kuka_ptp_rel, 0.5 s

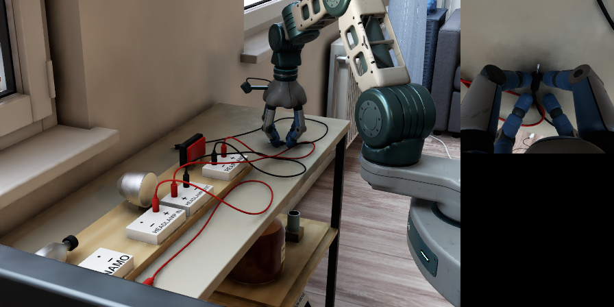R joints 27 39 30 95 0 54 73, 381 -456 17, 0 -1 -100, -75 -67 0, 29, tips 0 -24 157, 24 0 157, 0 24 157, -23 0 157. Torso joints 436. Base. Camera 517 1042 576, 0 -93 -37, -100 0 0

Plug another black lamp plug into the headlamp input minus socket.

PTP_REL {A1 0.03, A2 -0.07, A3 0.03, A4 -0.14, A5 0.20, A6 0.19, A7 0.07}
GRIP(14.4)
SET_thumb({thumb_x 0.0, thumb_y 6.9, thumb_z 0.2})
SET_index({index_x -8.2, index_y 0.0, index_z -0.7})
SET_middle({middle_x 0.0, middle_y -8.4, middle_z -0.8})
SET_ring({ring_x 7.2, ring_y 0.0, ring_z -0.6})
